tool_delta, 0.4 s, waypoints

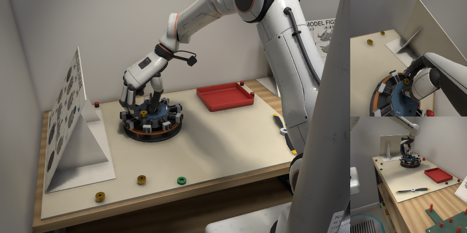R -114 527 915, -5 99 10, -90 0 -43, 31, tips 21 40 176, 34 93 178, 9 93 177, -14 57 94, -31 56 84. Base. Camera 628, -1 52 86, 100 2 0

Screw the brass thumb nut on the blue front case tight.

R500500500499501493499t500500500i500500500m500500500r500500500l501501500
